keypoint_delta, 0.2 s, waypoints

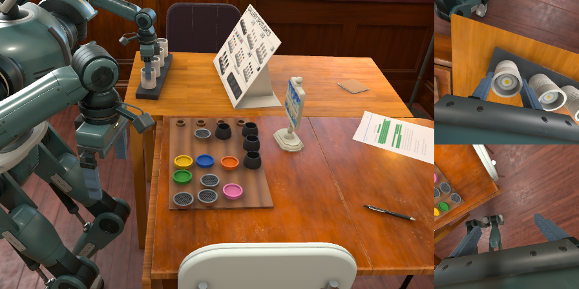R -172 519 627, 1 100 0, -20 0 -98, 110. L -221 750 1504, 0 100 0, -10 0 100, 53. Base. Camera 838, 3 58 81, 100 -5 0

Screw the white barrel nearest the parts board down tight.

R500500500 L500503499501500491498500509 B500500500
